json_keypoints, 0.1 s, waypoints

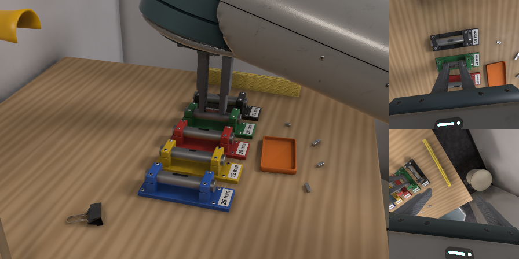R 707 9 1024, 0 0 -100, 0 -100 0, 128. L 682 265 851, 7 -2 -100, -76 -65 -4, 27. Camera 67 727 1259, 71 -48 -52, -56 -83 0
{"right": {"points": [707.0, 9.3, 1143.9, 706.8, 83.0, 1023.8, 706.7, -65.0, 1024.1]}, "left": {"points": [674.4, 267.1, 970.5, 664.7, 250.1, 849.9, 700.2, 280.4, 851.8]}}

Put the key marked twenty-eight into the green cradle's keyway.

{"right": {"points": [707.0, 8.8, 1143.8, 707.0, 82.6, 1023.8, 706.9, -65.4, 1023.9]}, "left": {"points": [678.8, 264.6, 967.9, 668.8, 253.4, 847.7, 694.4, 275.0, 848.2]}}
